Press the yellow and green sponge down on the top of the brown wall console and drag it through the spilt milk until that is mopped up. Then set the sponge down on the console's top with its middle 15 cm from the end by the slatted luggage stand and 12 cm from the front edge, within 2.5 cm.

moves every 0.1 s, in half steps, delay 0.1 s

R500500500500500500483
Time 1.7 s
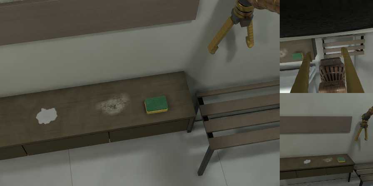C561 R595854503500600500598500521140

R490506495
R475514488
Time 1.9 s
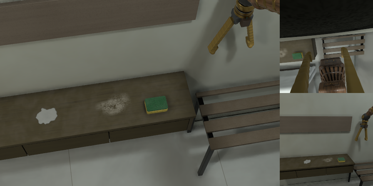C561 R594855503500600500598500521140

R456526478
R436538469
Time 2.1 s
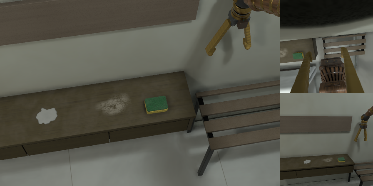C561 R590858500500600500598500521132

R424546466
R421550464500502502500
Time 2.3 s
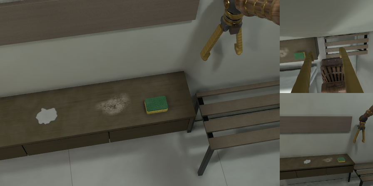C561 R582862497501600500598499521123

R421552462
R419550462
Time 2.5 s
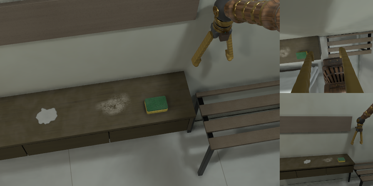C561 R573868493501600500598499520123

R419548462
R419550462
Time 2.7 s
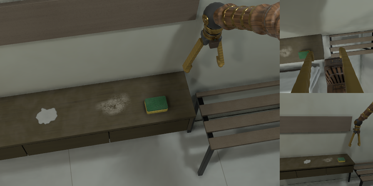C561 R564874488501600500598499520123

R421550462500502502500
R419548463
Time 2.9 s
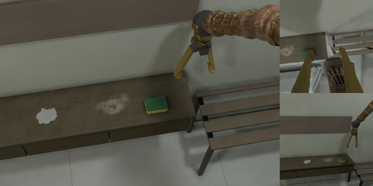C561 R556879484501600501598499520123

R419550462
R419550462
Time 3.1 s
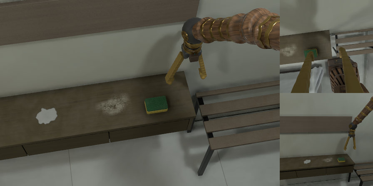C561 R547885480501600501598499520123

R423548464
R424548466
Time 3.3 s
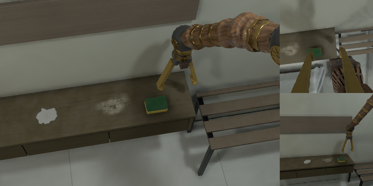C561 R538890476501600501598499520123

R430546466498502502500
R434544469
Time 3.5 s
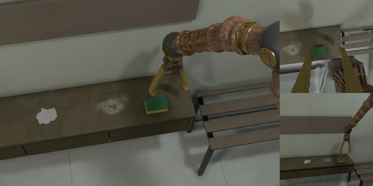C561 R530895472501600500598499519123

R448538474
R461530481
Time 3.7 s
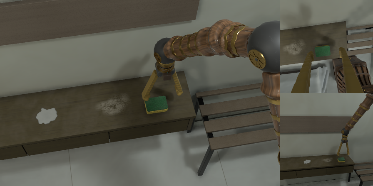C561 R524900469502600500598498519123

R477516490
hold
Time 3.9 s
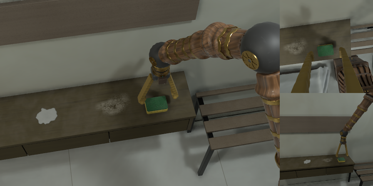C561 R522902468501600500598499519123

R500500500
R500500500500500502500
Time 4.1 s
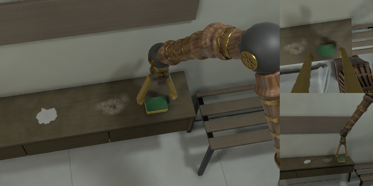C561 R521902468501600500598499519123

hold
hold
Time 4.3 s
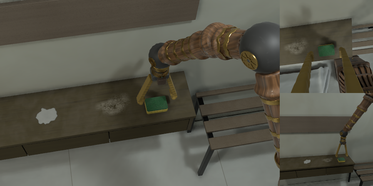C561 R521902468500600500598500519123

R500510500
R502526498
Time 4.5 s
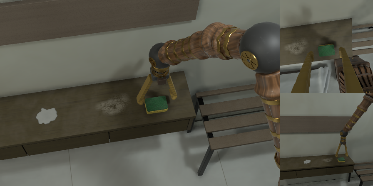C561 R521903468500600500598500519123

R502544498
R500556500
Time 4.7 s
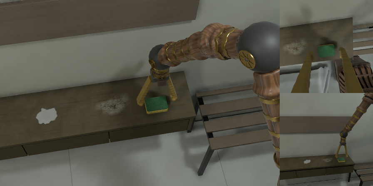C561 R522907468500600500598500519123

R500554500
R500542500
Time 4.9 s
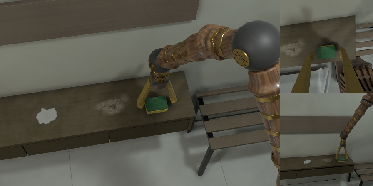C561 R522913468500600500598500519123

R500524500
R500510500
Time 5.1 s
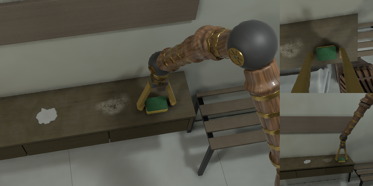C561 R522916468500600500598500519123

hold
hold
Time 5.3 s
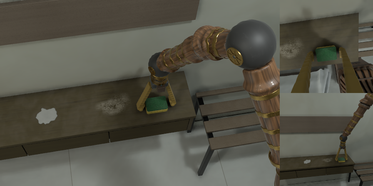C561 R522917468500600500598500519123

R500500500500500500460
R500500500500500500460
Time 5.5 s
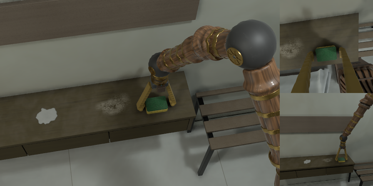C561 R522917468500600500598500519123

R500500500500500500460
R500498500
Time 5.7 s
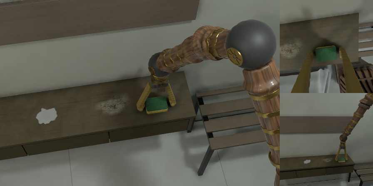C561 R522917468500600500598500519118

R500498500500500500463
hold
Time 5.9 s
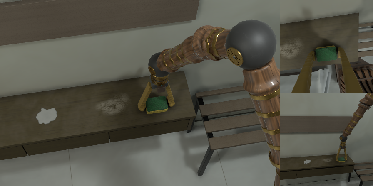C561 R522917468500600500598500519102

hold
hold
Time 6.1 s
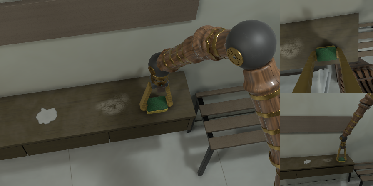C561 R522917468500600500598500519087

hold
R500502500500500500497
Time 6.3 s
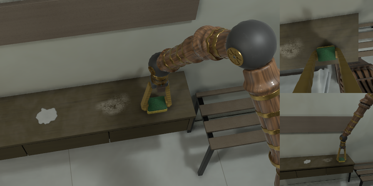C561 R522916468500600500598500519083

hold
hold
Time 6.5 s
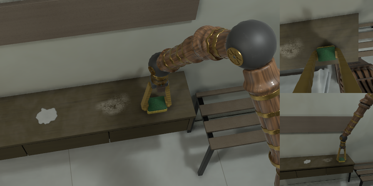C561 R521917468500600500598500519081

R498498498
R490482497
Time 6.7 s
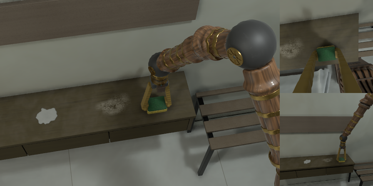C561 R521916468500600500598500519081

R476466496
R452464494
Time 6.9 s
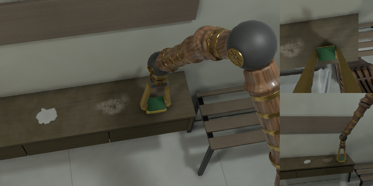C561 R519913467500600500598500519081

R429472488
R407484487
